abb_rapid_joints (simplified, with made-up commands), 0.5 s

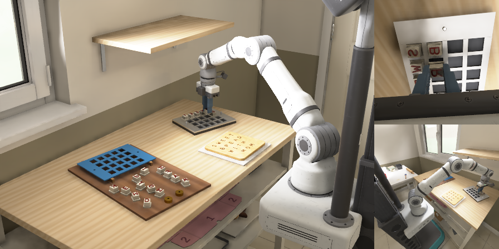R joints 26 50 66 0 64 84, 669 -301 53, 0 0 -100, -94 34 0, 22. Torso joints 405. Base. Camera -370 1370 834, 52 -76 -40, -82 -57 0
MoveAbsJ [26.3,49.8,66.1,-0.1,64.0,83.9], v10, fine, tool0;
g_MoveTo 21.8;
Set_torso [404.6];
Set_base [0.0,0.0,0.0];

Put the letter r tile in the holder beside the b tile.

MoveAbsJ [26.2,51.1,67.1,-0.1,61.7,84.0], v50, fine, tool0;
g_MoveTo 0.0;
